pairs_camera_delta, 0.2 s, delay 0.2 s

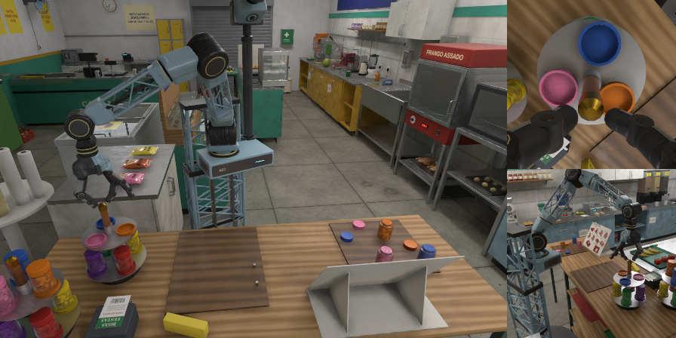R -541 108 1061, 0 89 45, 69 -32 64, 25, tips 0 -25 175, 30 106 172, 0 23 178, -30 94 176. Base. Camera 899, 0 -89 -45

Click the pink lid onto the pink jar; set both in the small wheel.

position x=+81 y=-23 z=+7 rotation rx=+0.2 ry=-7.0 rz=-3.5 grip=+30 thumb thumb_x=+0 thumb_y=-17 thumb_z=+1 index index_x=+0 index_y=+15 index_z=-11 middle middle_x=+0 middle_y=+17 middle_z=+0 ring ring_x=+0 ring_y=+26 ring_z=-16 | base forward=+0 left=+0 turn_left=+0.0
